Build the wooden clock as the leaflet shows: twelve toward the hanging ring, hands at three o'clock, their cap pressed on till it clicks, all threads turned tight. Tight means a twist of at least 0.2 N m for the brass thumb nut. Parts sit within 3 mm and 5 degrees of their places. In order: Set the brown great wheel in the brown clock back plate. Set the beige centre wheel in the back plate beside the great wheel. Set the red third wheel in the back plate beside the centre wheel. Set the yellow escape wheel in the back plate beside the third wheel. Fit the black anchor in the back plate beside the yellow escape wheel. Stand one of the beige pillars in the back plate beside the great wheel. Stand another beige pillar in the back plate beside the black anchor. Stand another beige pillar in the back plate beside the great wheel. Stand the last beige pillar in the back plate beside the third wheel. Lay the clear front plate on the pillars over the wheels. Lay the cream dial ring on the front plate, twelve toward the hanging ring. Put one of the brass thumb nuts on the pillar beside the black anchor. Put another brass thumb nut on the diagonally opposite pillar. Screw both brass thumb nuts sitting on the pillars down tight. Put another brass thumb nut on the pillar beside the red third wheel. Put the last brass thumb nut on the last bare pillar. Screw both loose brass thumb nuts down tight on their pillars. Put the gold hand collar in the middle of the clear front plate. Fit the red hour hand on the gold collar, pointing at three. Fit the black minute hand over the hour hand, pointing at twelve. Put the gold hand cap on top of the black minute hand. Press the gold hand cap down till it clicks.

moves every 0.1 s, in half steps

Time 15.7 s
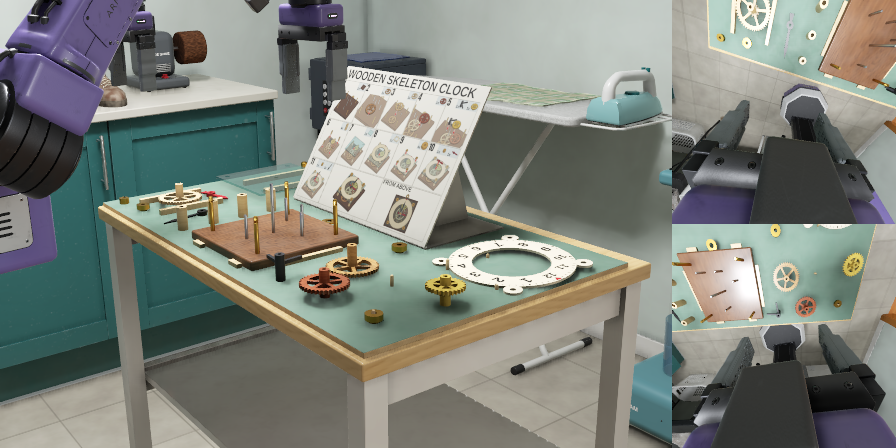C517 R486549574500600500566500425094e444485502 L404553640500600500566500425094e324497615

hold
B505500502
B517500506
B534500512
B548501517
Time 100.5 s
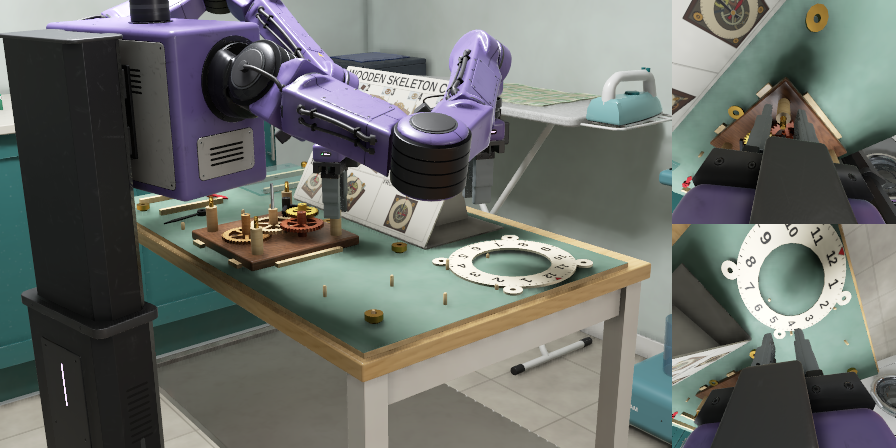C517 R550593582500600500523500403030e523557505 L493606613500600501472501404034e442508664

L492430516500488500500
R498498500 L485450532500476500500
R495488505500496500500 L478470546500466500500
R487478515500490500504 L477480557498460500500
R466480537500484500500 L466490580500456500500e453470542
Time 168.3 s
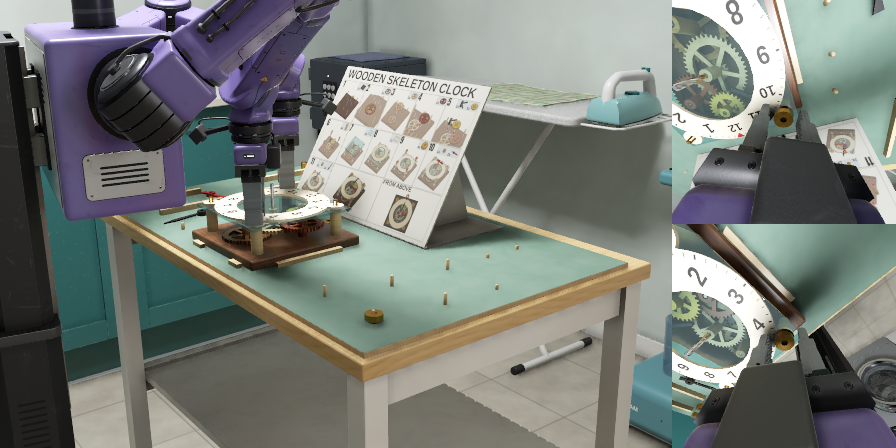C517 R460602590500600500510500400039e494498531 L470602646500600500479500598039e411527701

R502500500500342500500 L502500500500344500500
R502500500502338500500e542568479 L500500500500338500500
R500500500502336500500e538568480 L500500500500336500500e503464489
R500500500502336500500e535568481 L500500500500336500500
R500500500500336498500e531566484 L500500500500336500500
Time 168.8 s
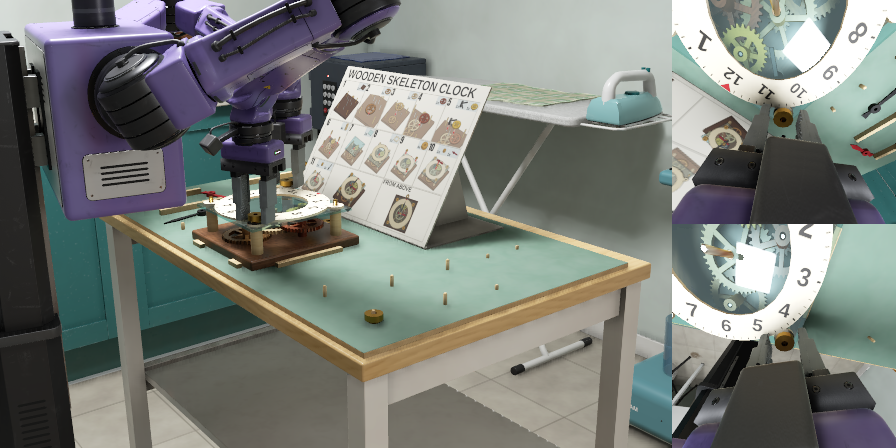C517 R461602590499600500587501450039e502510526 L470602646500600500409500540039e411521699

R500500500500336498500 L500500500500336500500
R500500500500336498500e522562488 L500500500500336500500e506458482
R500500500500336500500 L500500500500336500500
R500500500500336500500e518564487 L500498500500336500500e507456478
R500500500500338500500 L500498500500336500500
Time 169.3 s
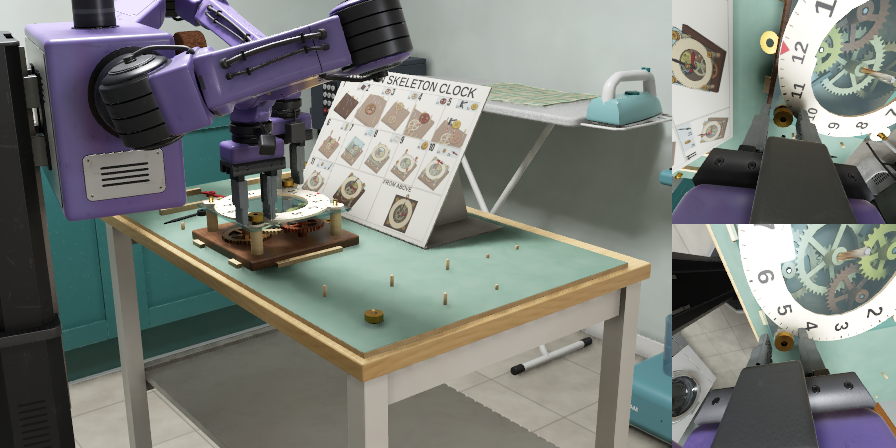C517 R461602590500600500585500553039e506522524 L470602646500600500421500439039e412513696

R500500500500336500500e514562490 L500498500500336500500e508454473
R500500500500336500500 L500500500500336500500
R500500500500336500500e510562489 L500500500500336500500e510450465
R500500500502336500500 L500500500500336500500
R500500500502356500500e504554493 L500500500500354500500e507452463
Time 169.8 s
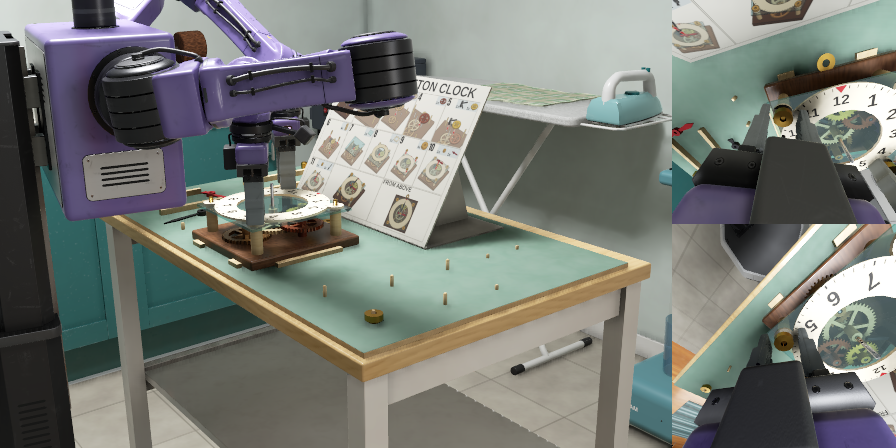C517 R461602590500600500484500599039e508533523 L471602646500600500527500404039e414503690

R500500500502394500500 L500498500500392500500
R500502500500436500461 L500498500500434500461
hold
R500500500500488500500 L499500502
hold
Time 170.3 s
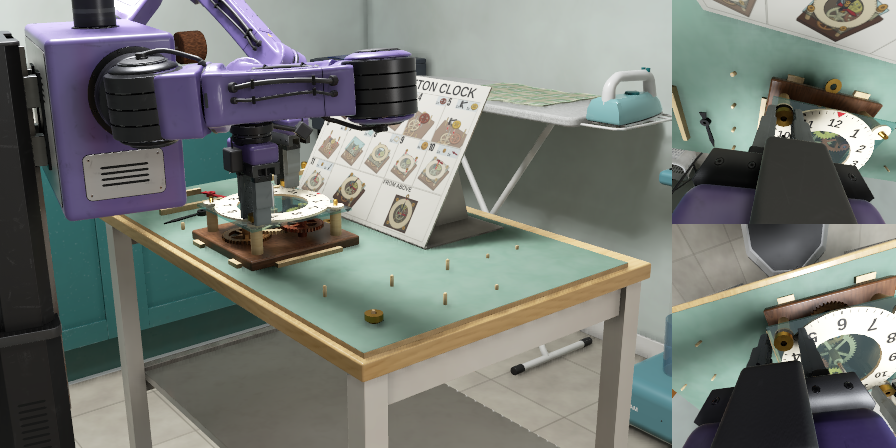C517 R461602590500600500449500586030e508538522 L471602646500600500561500421024e415498686

hold
hold
R500500500500522500494 L500500500500522500504
R500500500500568500500e499478502 L500500500500568500500e495526524
R500500500500614500500 L500500500500614500500
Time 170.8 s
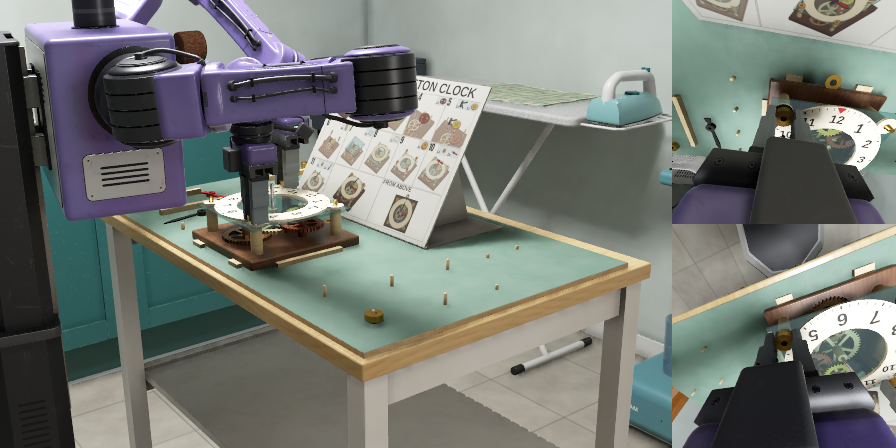C517 R461602590500600500463500593024e508537522 L470602646500600500547500412024e415499687

R500500500500646500500e495452505 L500500500500646500500e490554544
R500500500500660500500 L500500500500660500500
R500500502500664500500e492446510 L500500500500664500500e489558538
R500500502500666500500 L500500500500666500500
R500500502500666500500e486444512 L500500500500666500500e491556531
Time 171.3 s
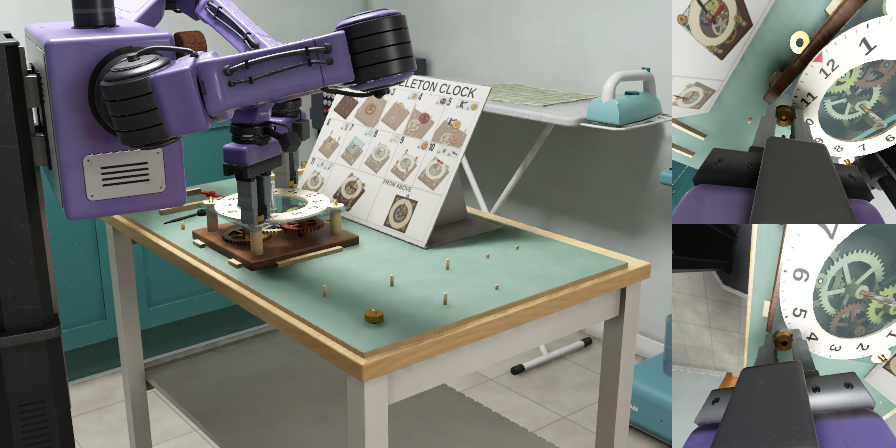C517 R461602590500600500552500585024e507527523 L470602646500600500458500409024e413509694

R500500502500666500500 L500500500500668500500
R500500502500666500500e482442513 L500500500500668500500e494550524
R500500502500666500500e479440515 L500500498500668500500
R500500502500668500500e477442516 L500500498500666502500
R500500502500668500500 L500500498500666502500
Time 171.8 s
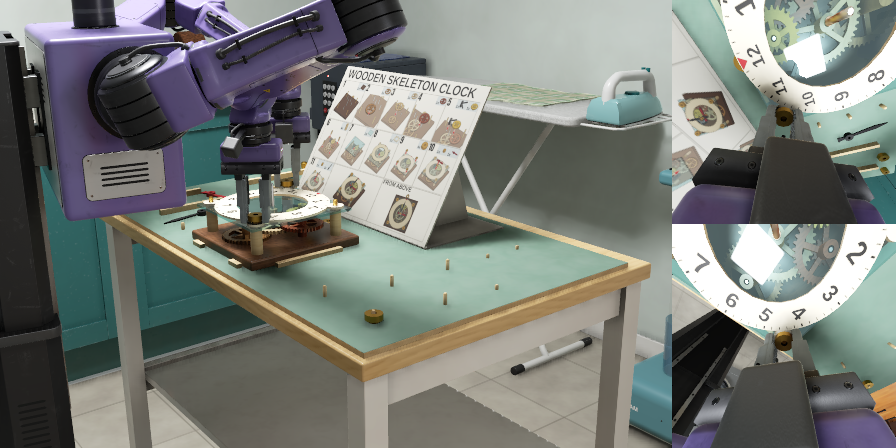C517 R460602590500600500598500483024e504515525 L471602646500600500400500507024e412518698

R500500502500668500500e469436518 L500500498500666502500
R500500502500668500500 L498500499499666502500
R500500502500666500500e464436519 L498500499499666502500e495540512
R502500501500666500500 L498500499500668502500
R502500501500666500500e454436524 L498500499500668500500
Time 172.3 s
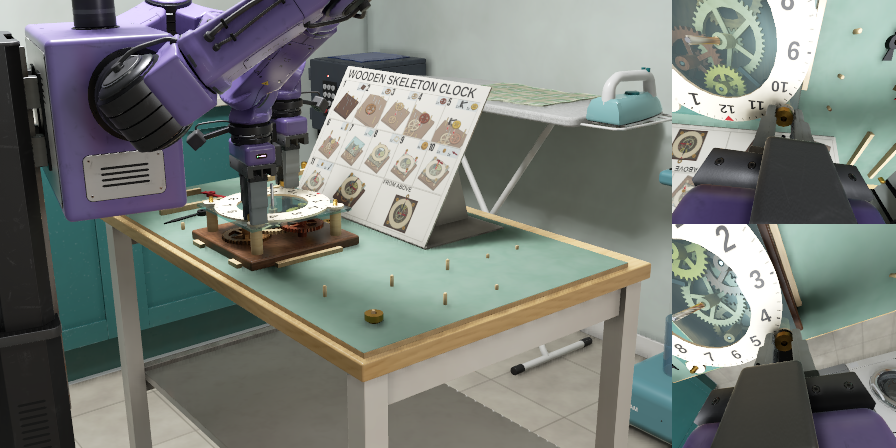C517 R460602590500600500530500405024e497503529 L471602646500600500460500591024e411525701

R502500501500646500500 L498500499500646500500
R502500501500600500500 L498500499500600500500
R502500501500554500500
hold
hold
